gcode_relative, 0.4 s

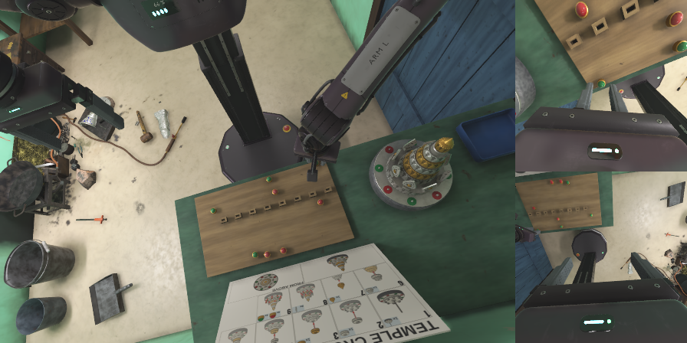R 363 -200 456, 0 0 -100, 0 -100 0, 110. L 385 201 49, -4 3 -100, -50 -87 0, 30. Base. Camera 640 101 778, -35 -10 -93, 23 95 -19

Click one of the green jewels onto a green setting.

T1 G91 G1 X0.4 Y0.1 Z-0.1
T2 G91 G1 X-0.7 Y1.0 Z-5.4
